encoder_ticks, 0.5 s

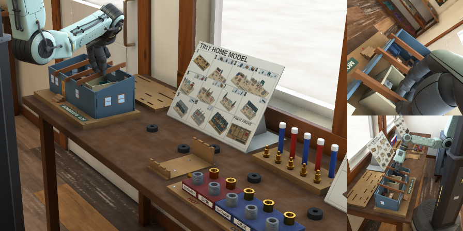R joints -81 1 101 33 -78 -72, 40 471 147, 6 19 -98, -86 51 5, 3, tips 19 45 148, 30 67 150, 8 68 149, -13 52 67. Torso joints 826. Base. Camera 1100 -1196 721, -39 85 -36, 91 42 2
1129,2058,3199,2426,1166,1228,3,19,45,148,30,67,150,8,68,149,-13,52,67,826,0,0,2048

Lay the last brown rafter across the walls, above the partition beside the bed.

1130,2056,3185,2433,1181,1224,0,20,58,144,29,59,148,7,62,147,-13,52,67,826,0,0,2048
